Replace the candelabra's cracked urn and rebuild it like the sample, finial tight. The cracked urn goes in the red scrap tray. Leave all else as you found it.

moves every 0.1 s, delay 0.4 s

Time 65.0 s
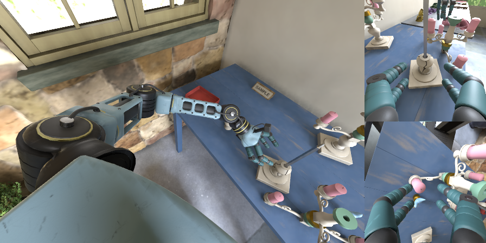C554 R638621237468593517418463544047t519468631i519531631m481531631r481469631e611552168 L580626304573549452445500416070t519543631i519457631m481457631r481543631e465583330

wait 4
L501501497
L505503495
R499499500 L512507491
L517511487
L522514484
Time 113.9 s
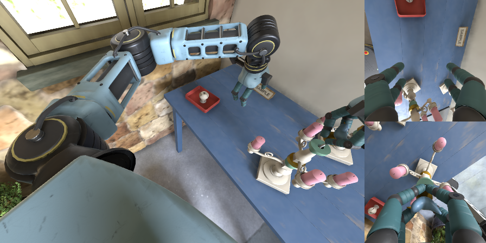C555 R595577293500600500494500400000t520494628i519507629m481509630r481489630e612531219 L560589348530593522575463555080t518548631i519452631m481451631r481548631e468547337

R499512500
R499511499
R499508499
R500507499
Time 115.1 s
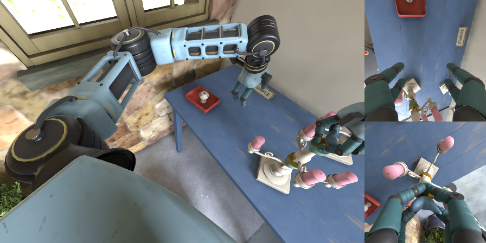C554 R596585294500600500504500400000t520494628i519507629m481510629r481490630e613535219 L561589348530593522575463555080t518548631i519452631m481451631r481548631e468548338

R500500500500578500500
R500500500500578500500e498493501
R500500500500579499500
R501500500500578499500e497491501
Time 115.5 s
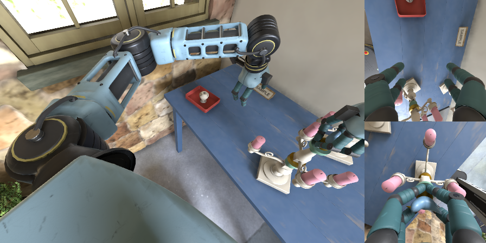C554 R596585294500600500464500407000t520494628i519507629m481510629r481490630e613533219 L561588348530593522575463555080t518548631i519452631m481451631r481548631e469547338

R501500500500579500500
R501500500500578500500e497492501
R501500499500579500500
R501500499500578500500e496490501
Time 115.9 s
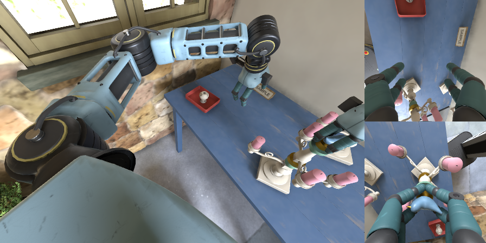C554 R596585294500600500406500467000t520494628i519507629m481510629r481490629e612532219 L561588348530593522575463555080t518548631i519452631m481451631r481548631e469548337

R501500499500578500500
R501500499500578501500
R501500499500579501500e497493501
R500500498500579501500
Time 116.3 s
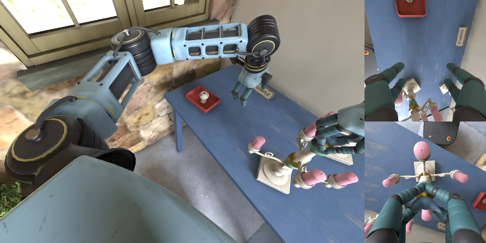C554 R596585294500600500421500561000t520494628i519507629m481510629r481491629e612529218 L561589348530593522575463555080t518548631i519452631m481451631r481548631e469548337

R500500498500578500500e495489501
R500500498500578500500
R500500498500578500500e495489501
R500500498500578500500
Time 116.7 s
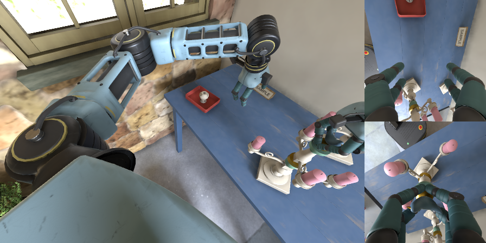C555 R596585294500600500497500600000t520494628i519507629m481509629r481491629e611526218 L561588348530593522575463555080t518548631i519452631m481451631r481548631e468547337

R499500498501578500500e494489502
R499500499501577500500
R499500499501577500500e493488502
R499500499501577501500i500487493m500485493r500516493
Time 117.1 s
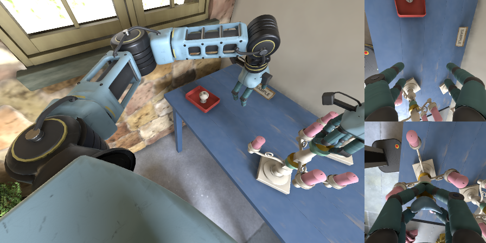C555 R596585294501600500568500574000t520494628i519507629m481509629r481491629e609523218 L561588348530593522575463555080t518548631i519452631m481451631r481548631e468547337

R499500499501578500500t499502499i500493496m500491496r500510496e492487502
R499500499501574500500t499493501i500504500m500502500r500498500
R499500499500553500500t499487502i500512502m500510501r500490501
R499500500500529500500t499487503i500514503m500511502r500489502
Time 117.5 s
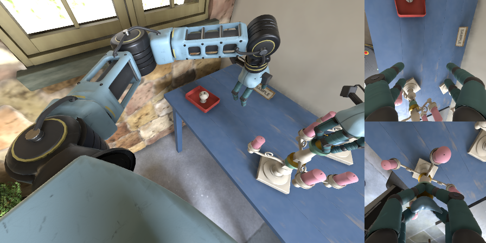C555 R596585294501600500600499495000t520494628i519507629m481509629r481491629e607519218 L560588348530593522575463555080t518548631i519452631m481451631r481548631e468547337

Rt499488502i500513502m500510501r500489501
Rt500495501i500505501m500504501r500494501
Rt500499500m500501500r500498500
Rt500502500i500499500r500501500
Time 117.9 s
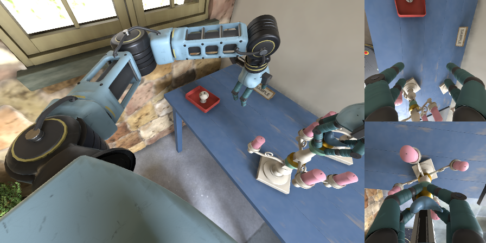C554 R596585294500600500561500421012t519485630i519513630m481515630r481486630e605515219 L561588348530593522575463555080t518548631i519452631m481451631r481548631e468547337

R499499498501487500500r500501500
R499498498500464500500e503505500
R499498499500443500500
R499499499500431500500
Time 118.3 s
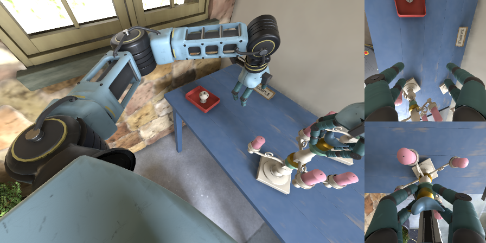C555 R596585294500600500557500418027t519478631i519521631m481521631r481479631e604515219 L560588347530593522575463555080t518548631i519452631m481451631r481548631e468547337

R500500499500426500500e507512500
R500500499500425500500
R500499499500424499500
R499499499500424500500e505511501
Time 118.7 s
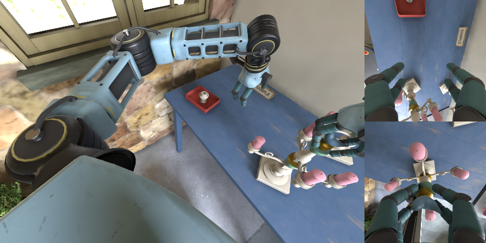C555 R596585294500600500585500447025t519480631i519521631m481521631r481480631e605516218 L560588348530593522575463555080t518548631i519452631m481451631r481548631e468547337

R499499499500424500500
R499499499500424500500
R499500499500425500500e504510501
R499500499500425500500
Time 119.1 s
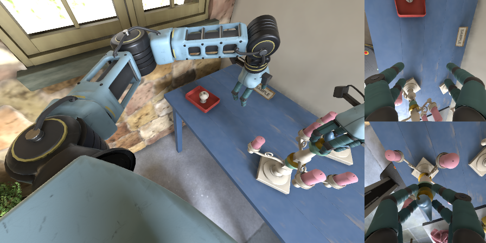C555 R596585294500600500596500530025t519480631i519521631m481521631r481480631e608521218 L560589348530593522575463555080t518548631i519452631m481451631r481548631e468547337

R499500499500424499500
R499499499500424499500e503509502
R499499499500424499500
R499499499500425500500e502507502
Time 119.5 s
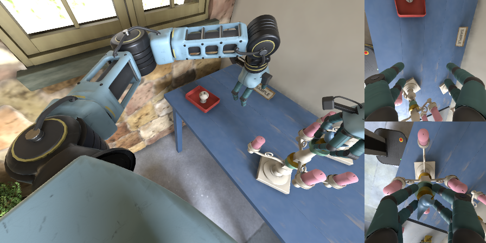C555 R596585294500600500549500587025t519480631i519521631m481521631r481480631e610524218 L560588348530593522575463555080t518548631i519452631m481451631r481548631e468547337

R499500499499424500500
R500500499500424500500e501506504
R500499499500424499500
R499499499500425499500
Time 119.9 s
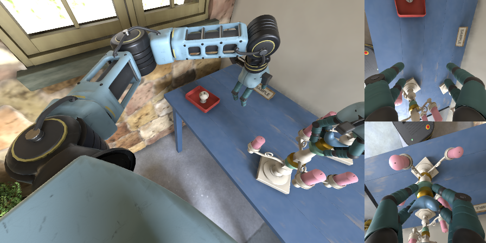C555 R596585293500600500456500590025t519480631i519521631m481521631r481480631e611527218 L560588348530593522575463555080t518548631i519452631m481451631r481548631e468547337

R499499499500425499500e501507503
R499499499500424500500
R499499499500424500500
R499499499500424500500e501506502
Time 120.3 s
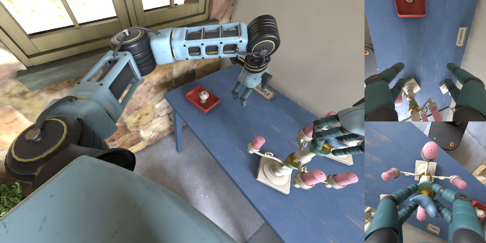C555 R596585294500600500406500535025t519480631i519521631m481521631r481480631e611529218 L560589348530593522575463555080t518548631i519452631m481451631r481548631e468547337

R499500499500424499500t500506500i500495500m500490500r500505500
R499500499500424499500
R499500499500437499500t500506500i500495500m500495500r500505500e501505502
R499499499500460500500t500505500i500495500m500496500r500505500
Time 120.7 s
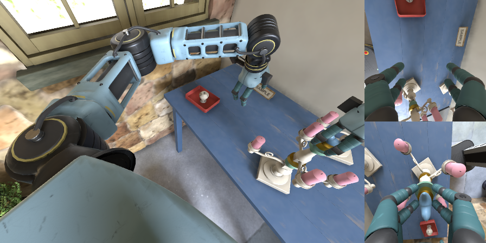C555 R596584293500600500418500443025t519480631i519521631m481521631r481480631e612532218 L560588348530593522575463555080t518548631i519452631m481451631r481548631e468547337

Rt500504500i500495500r500505500
Rt500503499i500496499m500496499r500504499
Rt500508497i500490496m500489496r500510496
Ri500489496m500488495r500510496
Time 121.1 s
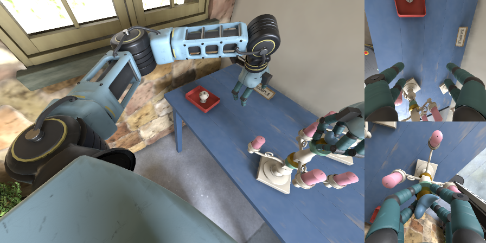C555 R596584293500600500483500401014t519486631i519516631m481513631r481485631e613534219 L560588348530593522575463555080t518548631i519452631m481451631r481548631e468547337

R500499499500504500500t500508497i500490496m500488495r500510496
R500499499500524500500t499506498i500492497m500490496r500508497
R499499500500547500500t499505498i500494497e498495501
R499499499500565500500i500494498m500491497r500507498
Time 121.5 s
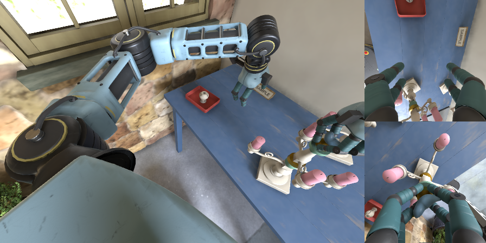C555 R596585293500600500493500400006t519489631i519511631m481511631r481488630e613534219 L560589347530593522575463555080t518548631i519452631m481451631r481548631e468547337

R499499499500573500500t500503499i500496498m500492497r500505498
R500499499500575500500t500502499i500497499m500494498r500503499e498493501
R500499499500576500500i500498499m500495498r500502499
R500499499500576500500t499501500i500499500m500496499r500501500
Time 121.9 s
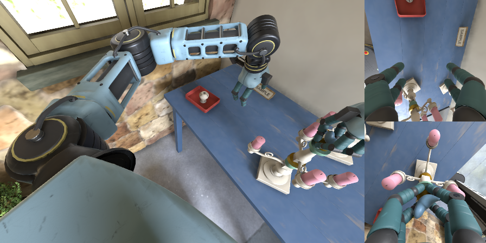C555 R596585293500600500463500407001t519492630i519509630m481509631r481490630e613534219 L560588348530593522575463555080t518548631i519452631m481451631r481548631e468547337

R500499499500576500500i500499500m500497499e497492501
R500499499500576500500t499501500r500501500
R500499499500576500500t500501500i500499500m500497499
R500500499500576500500r500500499e497493501
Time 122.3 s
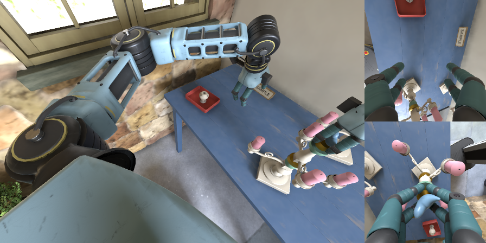C555 R596585293500600500410500456002t519491630i519510630m481510631r481490630e612532218 L561588347530593522575463555080t518548631i519452631m481451631r481548631e468547337

R500500499500576500500i500500499m500497499
R500500499500576500500t499500500r500499500
R500500499500576500500e497492501
R500500499501576500500i500500501
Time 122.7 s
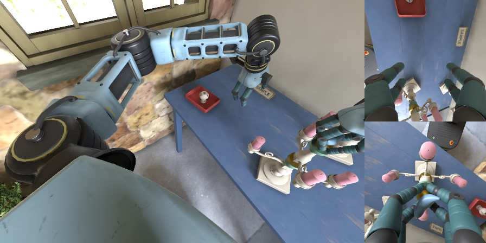C555 R596584294500600500413500550004t519491631i519510631m481511631r481489631e612529218 L561588348530593522575463555080t518548631i519452631m481451631r481548631e468547337

R500500499501576501500m500498499e496490500
R500500498501576501500
R500500499500576501500
R499500499500576500500i500500499e495490502
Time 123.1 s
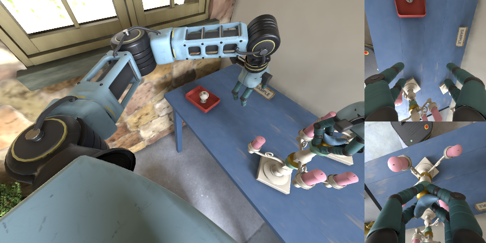C555 R596585294501600500481500598005t519490631i519511630m481511631r481489631e611527218 L561588348530593522575463555080t518548631i519452631m481451631r481548631e468547337

R499500499500576500500
R499500498500576500500e494488501
R499500498500576500500
R499499499500575500500e493488502
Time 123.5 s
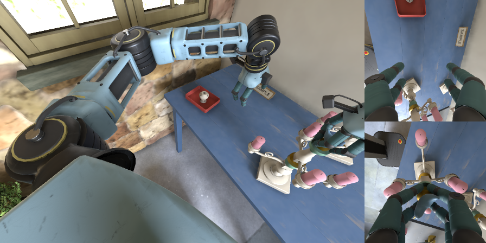C555 R596585294500600500554500584005t519490631i519511631m481511631r481488631e610524218 L561588348530593522575463555080t518548631i519452631m481451631r481548631e468547337

R499499499500575500500m500498500
R499500499501576500500t500501500m500499500e492487502
R499500499501572500500t500499500i500501500m500501500r500499500
R499500499500552500500t500496500i500504500m500503500r500496500
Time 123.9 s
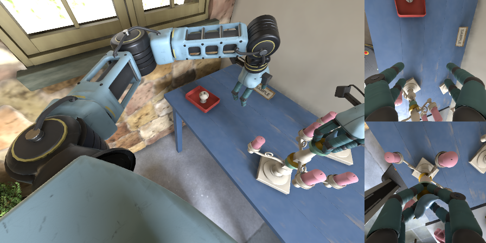C555 R596585294500600500599500514005t519490631i519511630m481511631r481488631e608520218 L560589348530593522575463555080t518548631i519452631m481451631r481548631e468547337

R500499499500529500500t500494500i500506500m500505500r500494500
Rt500489499i500511500m500510499r500489500
Rt500492499i500511500m500507499r500489500
Rt500496500i500504501r500495501
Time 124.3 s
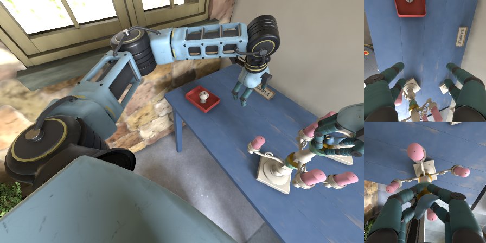C555 R596585294500600501569500428006t519489631i519511630m481512632r481488631e605516218 L560588348530593522575463555080t518548631i519452631m481451631r481548631e468547337

Rm500501500r500500501
R499500499500487500500t500501500
R498501499500464500500t500501500r500502500e503506502
R498501499500442500500i500499500
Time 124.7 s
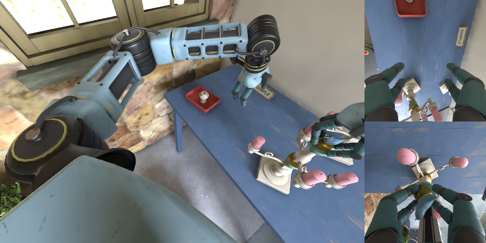C555 R596585294500600500557500418025t519480631i519521630m481519631r481479631e605515218 L560588348530593522575463555080t518548631i519452631m481451631r481548631e468547337

R499500499500430499500
R499500499500426499500e506512502
R499500499500425500500
R499499499500424500500
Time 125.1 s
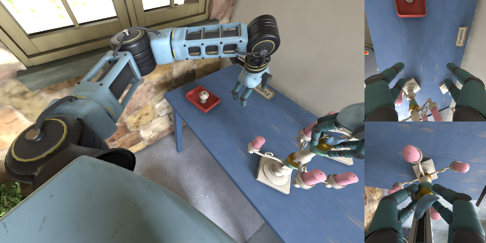C555 R596585294500600500573500432025t519480631i519521631m481520631r481479631e605516218 L560588348530593522575463555080t518548631i519452631m481451631r481548631e468547337

R500499499500424500500e505511502
R500499499500424500500
R499499499500424499500
R499500499500424500500e503509503
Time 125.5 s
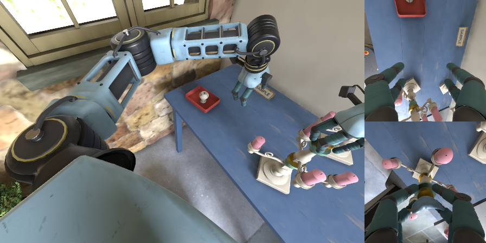C555 R595585294500600500600500498025t519480631i519521631m481520631r481479631e607520218 L560588348530593522575463555080t518548631i519452631m481451631r481548631e468547337

R499500499500425500500
R499500499500425500500
R499499499500424499500e503509503
R499499500500424499500
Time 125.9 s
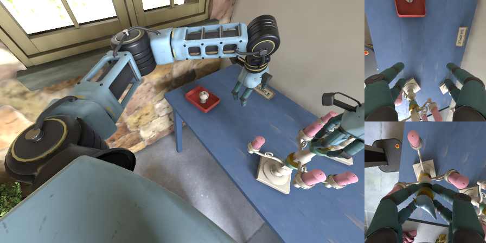C555 R596585294500600500558500581025t519480631i519520631m481520631r481479631e609523218 L560589348530593522575463555080t518548631i519452631m481451631r481548631e468547337

R499499500500424499500
R499500499500424500500e502508503
R500500499500424500500
R500499499500424500500
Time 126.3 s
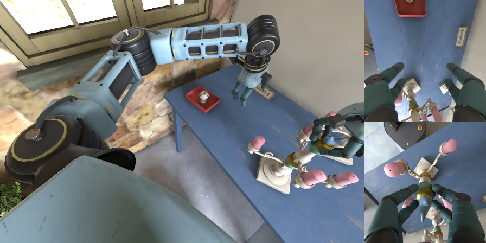C555 R596585294500600500476500597025t519480631i519520631m481520631r481479631e610527218 L560588348530593522575463555080t518548631i519452631m481451631r481548631e468547337

R499499499500425499500e501507503
R499499499500425499500
R499500499500424499500e501506502
R499499499500424499500
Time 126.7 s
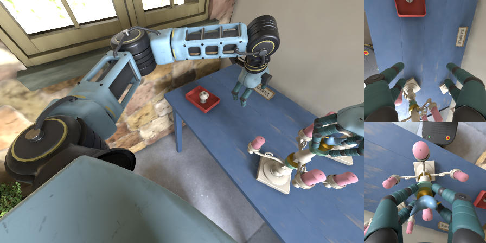C555 R596585294500600500411500545025t519480631i519520631m481520631r481479631e611529218 L560589348530593522575463555080t518548631i519452631m481451631r481548631e468548337

R499499499500424499500e501505502
R499499499500424500500t500505500i500494500m500495500r500506500
R499499499500424500500
R499500499500437500500t500505500m500495500r500506500e500504503
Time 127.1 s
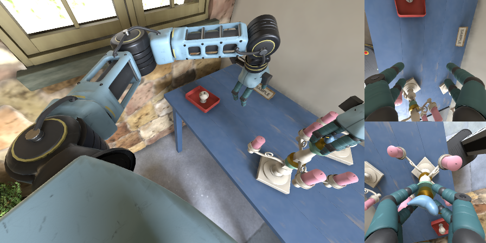C555 R596585294500600500408500461025t519480631i519520631m481520631r481479631e612532218 L560588348530593522575463555080t518548631i519452631m481451631r481548631e468547337

R499500499500460499500t500505500i500494500m500495500r500506500
Rt500505500m500495500
Rt500501499i500496498m500497499r500504498
Rt500507497i500488495m500489496r500512495
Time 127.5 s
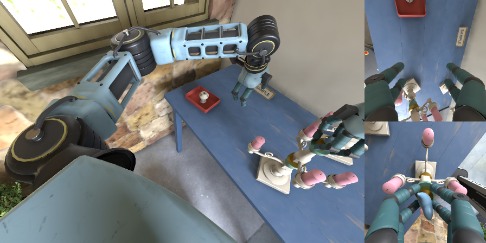C555 R596585294500600500469500405016t519484631i519516631m481517631r481484631e613534219 L560589348530593522575463555080t518548631i519452631m481451631r481548631e468547337

Rt500512495i500481491m500482492r500519491
R499499499500504500500
R499498499500524500500t500507498i500487495m500489495r500512495
R499498499500547500500t499505498i500489496m500490496
